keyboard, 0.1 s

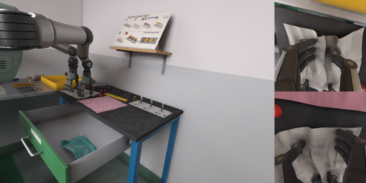R -365 346 1066, -1 100 -2, -53 -2 -85, 72, tips 0 -46 144, 23 44 147, 0 44 147, -23 44 147. L -505 345 1149, -1 100 -1, 54 2 84, 20, tips 0 20 145, 23 -18 147, 0 -18 147, -23 -18 146. Base. Camera 1153, 3 25 97, 99 -11 0

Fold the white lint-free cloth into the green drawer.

R> a1 r1 x1 thumb 0 0 1 L> a1 z7
